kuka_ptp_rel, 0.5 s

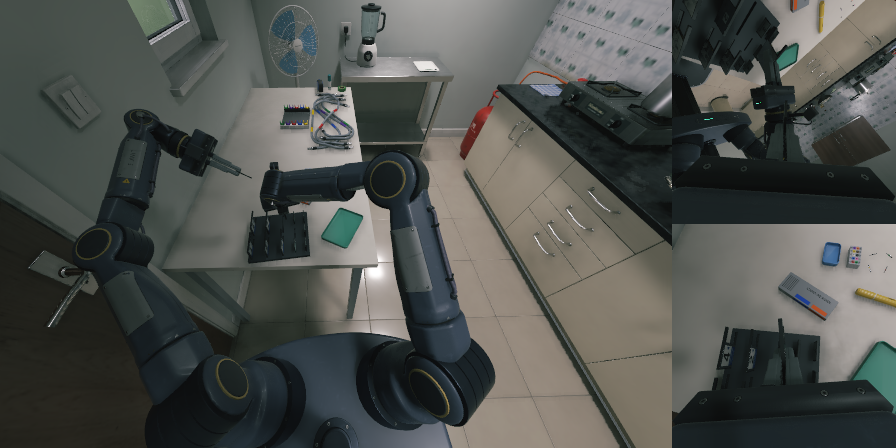R joints -23 61 22 74 111 -48 64, 597 119 121, 50 10 -86, 20 -98 1, 4. L joints 31 66 84 35 153 -111 56, 579 216 299, -22 -85 -48, 65 -49 58, 2. Torso joints 476. Camera 49 -7 702, 61 -7 -79, -11 -99 0

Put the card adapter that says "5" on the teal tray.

R: PTP_REL {A1 6.57, A2 -9.02, A3 -1.74, A4 15.15, A5 -13.62, A6 18.10, A7 -4.03}
R: GRIP(0.0)
L: PTP_REL {A1 -0.13, A2 0.02, A3 -0.03, A4 -0.29, A5 -0.03, A6 -0.15, A7 -0.08}
L: GRIP(0.3)
